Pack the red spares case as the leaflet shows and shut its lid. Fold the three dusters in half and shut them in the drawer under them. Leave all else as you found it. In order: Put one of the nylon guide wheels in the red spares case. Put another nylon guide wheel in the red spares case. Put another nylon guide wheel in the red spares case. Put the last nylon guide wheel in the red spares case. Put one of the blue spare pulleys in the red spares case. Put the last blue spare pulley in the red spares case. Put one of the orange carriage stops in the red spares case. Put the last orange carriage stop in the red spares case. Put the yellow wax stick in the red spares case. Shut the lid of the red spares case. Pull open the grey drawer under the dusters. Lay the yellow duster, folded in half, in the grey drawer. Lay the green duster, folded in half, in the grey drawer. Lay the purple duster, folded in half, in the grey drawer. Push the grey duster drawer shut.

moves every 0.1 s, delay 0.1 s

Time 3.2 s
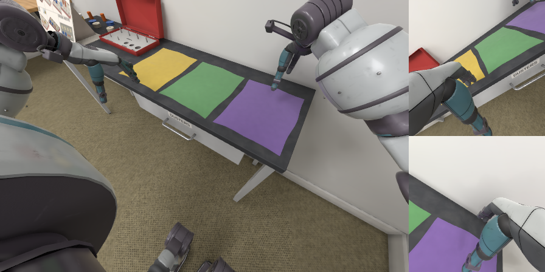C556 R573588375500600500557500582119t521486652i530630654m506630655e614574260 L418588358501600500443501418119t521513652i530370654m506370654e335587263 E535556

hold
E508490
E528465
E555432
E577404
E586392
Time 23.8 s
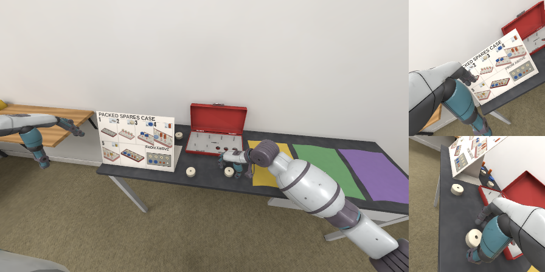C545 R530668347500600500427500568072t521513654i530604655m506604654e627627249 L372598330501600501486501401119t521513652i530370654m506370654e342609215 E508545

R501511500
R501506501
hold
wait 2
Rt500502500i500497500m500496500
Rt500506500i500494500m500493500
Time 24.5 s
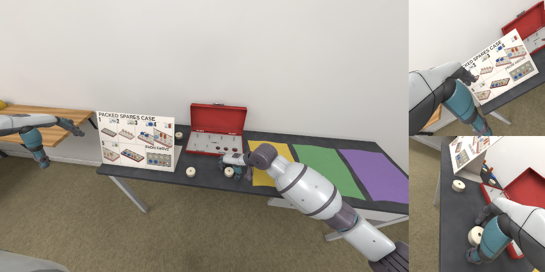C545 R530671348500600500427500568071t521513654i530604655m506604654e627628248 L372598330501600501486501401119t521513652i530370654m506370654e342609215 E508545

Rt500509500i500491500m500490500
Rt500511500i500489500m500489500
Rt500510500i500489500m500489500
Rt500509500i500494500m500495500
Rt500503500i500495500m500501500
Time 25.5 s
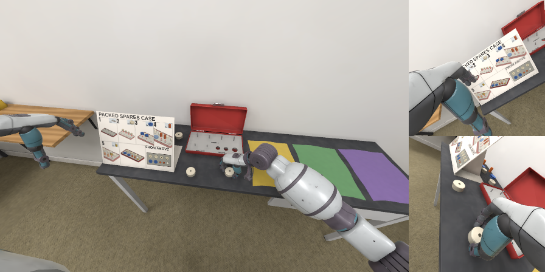C545 R530671348500600500427500568041t521527653i530588654m506589654e627628248 L372598330501600501486501401119t521513652i530370654m506370654e342609215 E508545

hold
hold
hold
R500494500
R500488501
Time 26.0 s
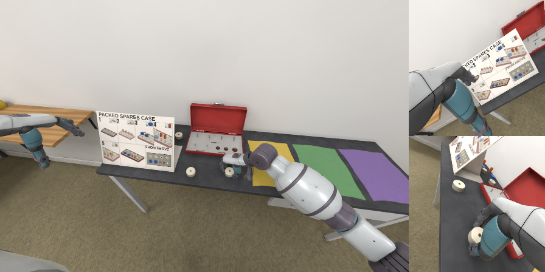C545 R530671348500600500427500568041t521526653i531587655m505588654e627628248 L372598330501600501486501401119t521513652i530370654m506370654e342609215 E508545

R500481502
R500477503
R502475507500500501500
R503477513
R506484522500500500500
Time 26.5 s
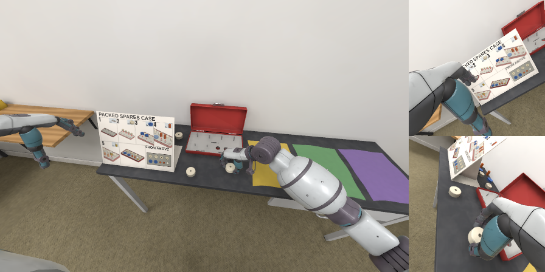C545 R531660350499600500427499568041t521527653i531587655m505588654e628625253 L372598330501600501486501401119t521513652i530370654m506370654e342609215 E508545

R508492530
R510497534
R510497535
R510497535
R510497534
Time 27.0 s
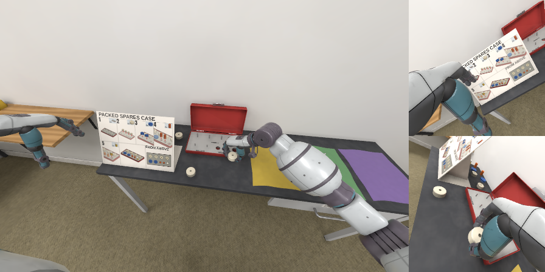C545 R536656366500600500427500568041t521527653i531587655m505588654e624622264 L372598330501600501486501401119t521513652i530370654m506370654e341609215 E508545

R509498534
R510498535
R509498534
R510498534
R508499535
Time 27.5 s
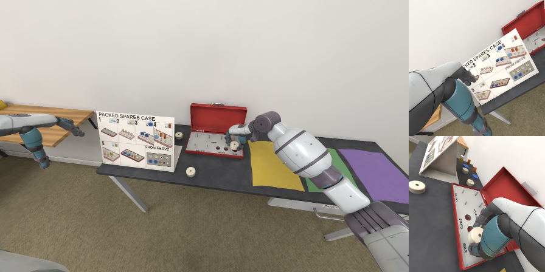C545 R541655385499600500427500568041t521527653i531587655m505588654e618619275 L372598330500600501486501401119t521513652i530370654m506370654e341609215 E508545

R507501535
R505502531
R504502526
R502502519
R502501513
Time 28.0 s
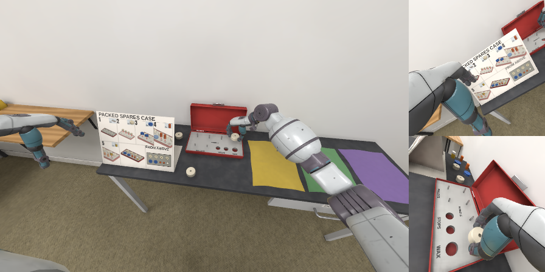C545 R544656402499600499427500568041t521527653i531587655m505588654e610616285 L372598330500600501486501401119t521513652i530370654m506370654e342609215 E508545

R501501506
R501500502
hold
hold
R500501500
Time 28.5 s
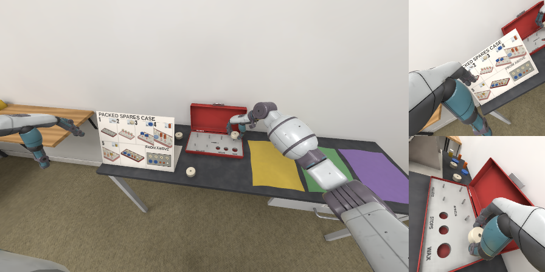C545 R544656404499600500427500568041t521527653i531587655m505588654e610615286 L372598330501600501486501401119t521513652i530370654m506370654e342609215 E508545

R500503500
R500505500
R500505500t503523495i498485496m501492498
R500505500
R500506500
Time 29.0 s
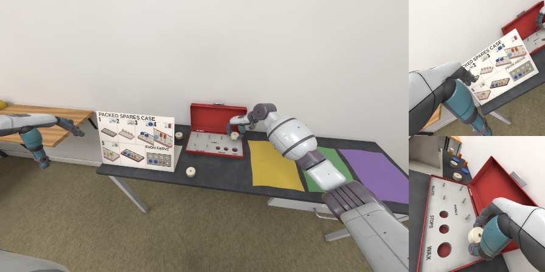C545 R544658404500600500427500568041t522526653i530587654m506588654e609616286 L372598330501600501486501401119t521513652i530370654m506370654e342609215 E508545

R500506500
R500506500
R500506500
R500506500
R500505500
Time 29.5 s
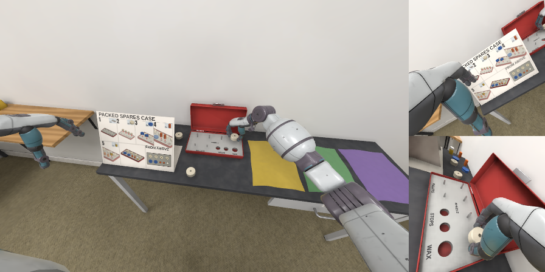C545 R544662404500600500427500568041t522526653i529587654m506588654e608617285 L372598330501600501486501401119t521513652i530370654m506370654e342609215 E508545

R500505500
R500505500
R500506500
R500506500
R500505499
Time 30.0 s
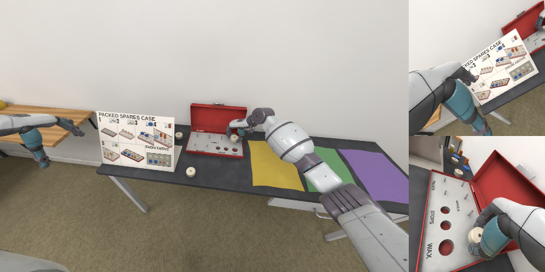C545 R544665405500600500427500568041t522526653i529587654m506588654e608618285 L372598330501600501486501401119t521513652i530370654m506370654e342609215 E508545

R500505499e502499499
R500505500
R500505500
hold
hold
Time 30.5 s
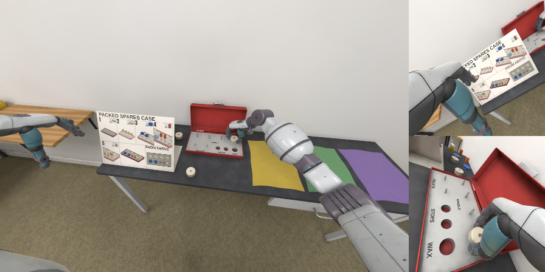C545 R544666405499600501427499568041t522526653i529587654m506588654e608618285 L372598330501600501486501401119t521513652i530370654m506370654e342609215 E508545

hold
R500500500
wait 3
Rt501520496i500488497m501493498
Rt500508499i500495499m500497499
Rt500499500i499500500m500501500
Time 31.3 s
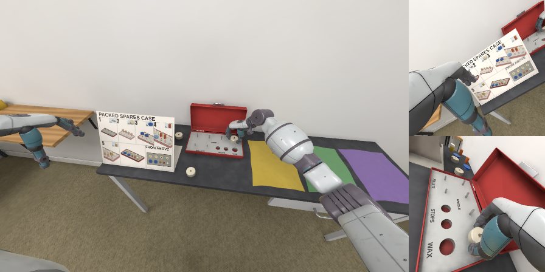C545 R544666405500600500427499568041t522526653i530587654m506588654e608618285 L372598330501600501486501401119t521513652i530370654m506370654e342609215 E508545

R500501500i500501500
Ri500501500m500501500
Rt501500500i500501500m500501500
Rt500498500i500502500m500502500
Rt500494500i500507500m500507500
Rt499491500i500511500m500509500
Rt499491500i500508500
Rt500496500
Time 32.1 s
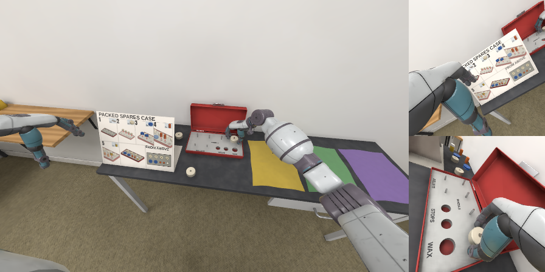C545 R544666405500600500427500568060t522517653i530597655m505597654e608618285 L372598330501600501486501401119t521513652i530370654m506370654e342609215 E508545

Rt500501500
Rt500502500
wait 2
R500495500
R500488499
R500479499
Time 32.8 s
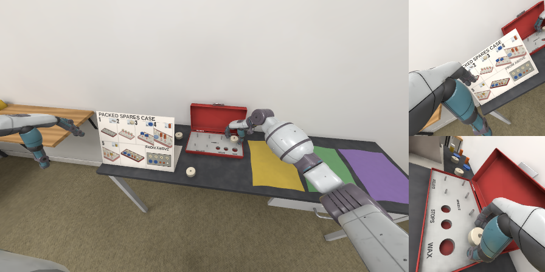C545 R544664404500600500427500568062t521517653i530599655m505599654e608617285 L372598330501600501486501401119t521513652i530370654m506370654e342609215 E508545

R498474498
R487478489
R476487479
R469493473
R467493471
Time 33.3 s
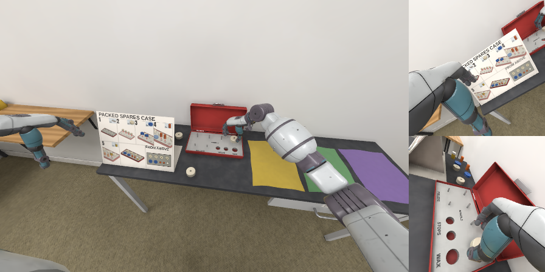C545 R536655397500600501427499568062t521517653i530599655m505599654e610618283 L372598330501600501486501401119t521513652i530370654m506370654e342609215 E508545

R465497470
R465500470
R465502471
R466504471
R466506471
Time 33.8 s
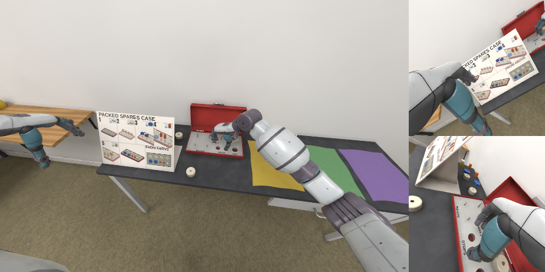C545 R517655381500600501427499568062t521517653i530599655m505599654e608624279 L372598330501600501486501401119t521513652i530370654m506370654e342609215 E508545

R466505471
R465505471
R465505471e489510497
R465506470
R466505471
